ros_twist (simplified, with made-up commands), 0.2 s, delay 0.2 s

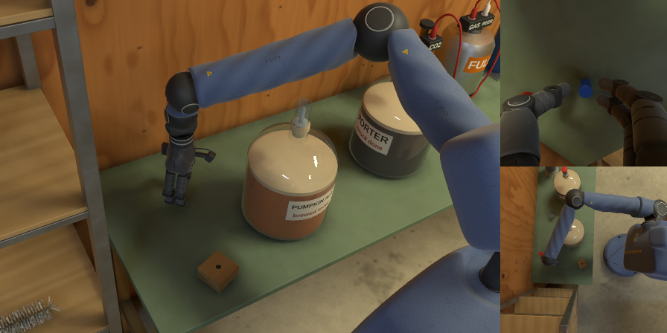R 771 205 741, 0 0 -100, -80 60 0, 43, tips 0 -33 176, 15 32 178, -15 32 178. Camera -181 530 1844, 62 -34 -71, -40 -91 9

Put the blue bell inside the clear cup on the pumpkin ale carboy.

twist: {linear: {x: 0.000, y: 0.000, z: 0.000}, angular: {x: 0.00, y: 0.00, z: 0.00}}
gripper: {position: 0.028}
thumb: {thumb_x: 0.000, thumb_y: 0.013, thumb_z: 0.000}
index: {index_x: 0.000, index_y: -0.012, index_z: 0.000}
middle: {middle_x: 0.000, middle_y: -0.016, middle_z: 0.000}
